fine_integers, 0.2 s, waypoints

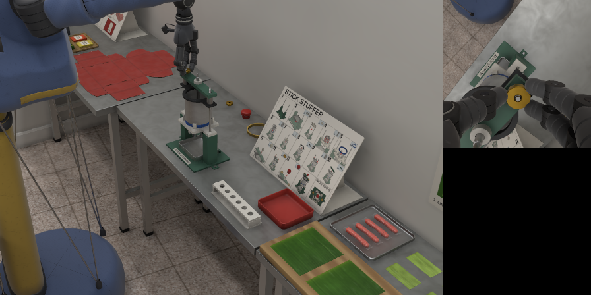R 566 -128 327, 0 0 -100, 72 69 0, 20, tips 0 -23 177, 15 19 178, -15 20 178. Base. Camera -200 -2009 1330, 36 75 -56, 90 -43 1
56578,-12763,32677,-12274,-28915,-15,2023,0,-2317,17655,1517,1890,17763,-1517,2021,17849,0,0,0

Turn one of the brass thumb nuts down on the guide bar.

56584,-12783,32731,-17785,-25878,-20,531,0,-924,17181,1517,951,17497,-1517,881,17453,4,0,-1
